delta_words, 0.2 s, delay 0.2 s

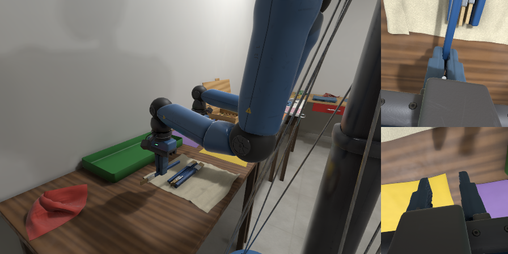R 48 369 923, -1 100 0, -84 -1 54, 40. L -87 378 625, 0 100 -1, 81 0 -58, 8. Base. Camera 456, 1 32 95, 100 -4 0

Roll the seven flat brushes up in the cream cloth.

R right 0 L right 49 down 1 away 49 tipaway 1 ccw 2 close 8 B500500500
